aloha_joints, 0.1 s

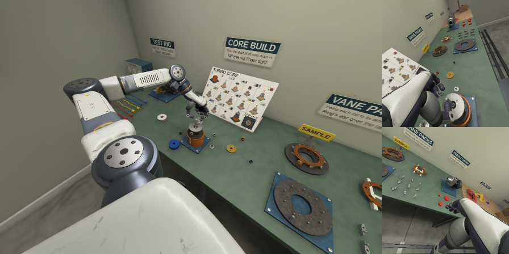R joints -42 72 87 114 90 -99 7, 342 -523 1176, 0 0 -100, 100 0 0, 96, tips 15 -12 123, 21 106 124, 4 106 125, -13 107 122, -28 104 102. L joints 88 102 -87 105 124 -69 -39, 380 451 1027, -15 -19 -97, -77 64 0, 18, tips 17 -24 106, 17 -70 108, 6 -44 74, -10 -40 66, -21 -39 59. Torso joints 706. Base. Head 57 43. Camera 94 69 1423, 40 61 -69, 84 -54 0
[1.529, 1.781, -1.521, 1.829, 2.173, -1.203, -0.681, 0.18, 0.017, -0.024, 0.106, 0.017, -0.070, 0.108, 0.006, -0.044, 0.074, -0.010, -0.040, 0.066, -0.021, -0.039, 0.059, -0.730, 1.258, 1.521, 1.998, 1.572, -1.719, 0.116, 1.00, 0.015, -0.012, 0.123, 0.021, 0.106, 0.124, 0.004, 0.106, 0.125, -0.013, 0.107, 0.122, -0.028, 0.104, 0.102, 0.706, 0.000, 0.000, 0.000, 0.995, 0.756]

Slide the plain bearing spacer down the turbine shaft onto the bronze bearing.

[1.511, 1.630, -1.513, 1.699, 2.189, -1.229, -0.725, 0.19, 0.016, -0.024, 0.107, 0.017, -0.070, 0.108, 0.006, -0.043, 0.073, -0.010, -0.040, 0.065, -0.022, -0.039, 0.059, -0.732, 1.264, 1.516, 1.996, 1.571, -1.715, 0.119, 1.00, 0.015, -0.012, 0.123, 0.021, 0.106, 0.124, 0.004, 0.106, 0.125, -0.013, 0.107, 0.122, -0.028, 0.104, 0.102, 0.706, 0.000, 0.000, 0.000, 0.993, 0.756]
